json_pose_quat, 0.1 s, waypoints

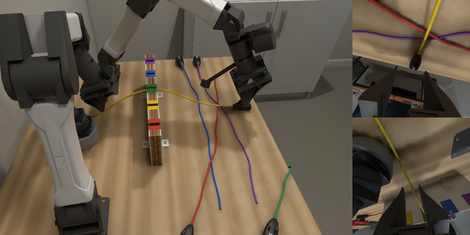R 65 64 856, 41 2 -91, 17 98 10, 35. L 502 79 834, 43 -11 -89, 5 99 -10, 65. Camera 214 -547 1368, 9 72 -69, 99 -11 1
{"right": {"position": [0.065, 0.064, 0.856], "rotation": [0.207, 0.092, 0.973, 0.032], "gripper": 0.035}, "left": {"position": [0.502, 0.079, 0.834], "rotation": [0.223, 0.015, 0.973, -0.055], "gripper": 0.065}}

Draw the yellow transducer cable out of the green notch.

{"right": {"position": [0.082, 0.058, 0.830], "rotation": [0.213, 0.087, 0.973, 0.027]}, "left": {"position": [0.515, 0.086, 0.794], "rotation": [0.204, 0.025, 0.978, -0.034], "gripper": 0.062}}
